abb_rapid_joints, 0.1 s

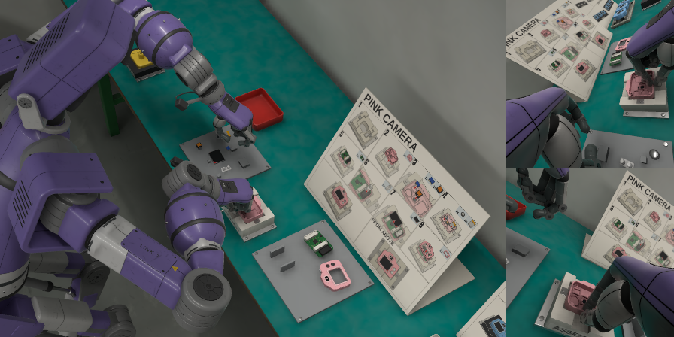R joints 94 62 -79 142 26 -86 88, 449 -172 47, 13 3 -99, 98 -14 13, 0, tips 15 40 124, 16 52 126, 6 45 63, -10 43 56. L joints 129 32 -101 109 71 -50 38, 515 -22 94, 0 0 -100, -67 74 0, 9, tips 18 -30 106, 18 -64 108, 6 -43 74, -10 -40 66. Torso joints 343. Base. Camera -6 -1117 1437, 30 57 -76, 89 -46 0
T_ROB_R: MoveAbsJ [93.9,62.2,-79.2,142.1,26.5,-86.2,88.3], vmax, fine, tool0;
T_ROB_R: g_MoveTo 0.0;
T_ROB_R: Set_thumb [14.8,39.9,124.4];
T_ROB_R: Set_index [16.5,52.4,125.6];
T_ROB_R: Set_middle [6.4,44.7,62.8];
T_ROB_R: Set_ring [-9.9,42.7,55.6];
T_ROB_L: MoveAbsJ [128.9,32.1,-101.0,109.0,70.9,-49.9,38.1], vmax, fine, tool0;
T_ROB_L: g_MoveTo 9.4;
T_ROB_L: Set_thumb [17.5,-29.5,106.2];
T_ROB_L: Set_index [17.8,-64.5,108.0];
T_ROB_L: Set_middle [6.4,-43.5,74.3];
T_ROB_L: Set_ring [-9.8,-40.3,66.1];
Set_torso [342.5];
Set_base [0.0,0.0,0.0];

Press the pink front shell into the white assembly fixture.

T_ROB_R: MoveAbsJ [93.8,62.4,-79.2,142.2,26.4,-85.8,88.3], vmax, fine, tool0;
T_ROB_R: Set_thumb [16.6,47.9,122.0];
T_ROB_R: Set_index [18.4,42.8,121.7];
T_ROB_R: Set_middle [6.4,44.7,62.7];
T_ROB_R: Set_ring [-9.9,42.8,55.5];
T_ROB_L: Set_thumb [17.4,-29.1,105.7];
T_ROB_L: Set_index [17.8,-64.6,108.1];
T_ROB_L: Set_middle [6.4,-43.4,73.9];
T_ROB_L: Set_ring [-10.0,-40.3,65.9];
Set_base [-0.2,0.2,0.0];
